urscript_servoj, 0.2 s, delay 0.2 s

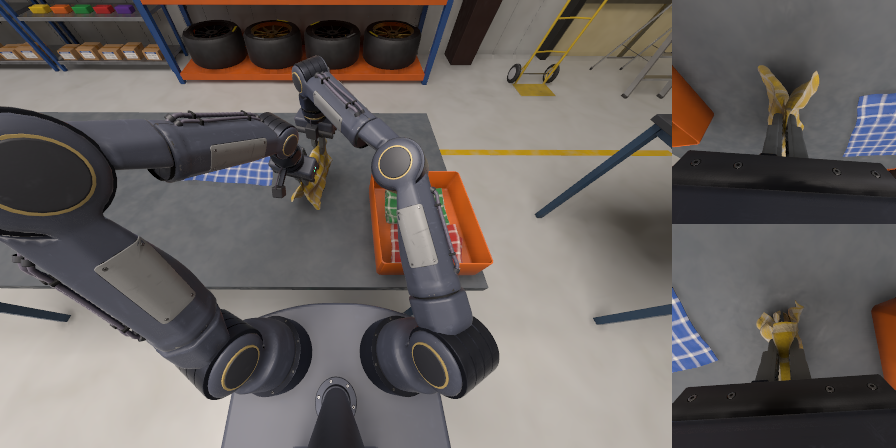R joints -22 72 35 26 -52 95 -127, 627 54 966, 8 -2 -100, -30 -95 -1, 11. L joints -26 22 -5 104 -27 42 17, 492 93 966, 35 -11 -93, 31 95 1, 4. Torso joints 452. Base. Head 0 58. Camera 42 0 1451, 53 0 -85, 0 -100 0
servoj([-0.3883, 1.2508, 0.6025, 0.4555, -0.9154, 1.6614, -2.2125]) # right
rq_move(230) # right
servoj([-0.4461, 0.3784, -0.0877, 1.8167, -0.4663, 0.7356, 0.3015]) # left
rq_move(246) # left
set_torso([0.452])
set_base([0.000, 0.000, 0.0000])
set_head([-0.0009, 1.0121])

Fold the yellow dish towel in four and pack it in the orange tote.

servoj([-0.3534, 1.1892, 0.6523, 0.4918, -0.9255, 1.7264, -1.9961]) # right
rq_move(241) # right
servoj([-0.3631, 0.3760, 0.0076, 1.7014, -0.3673, 0.8979, -0.0112]) # left
rq_move(255) # left
set_head([-0.0002, 1.0111])
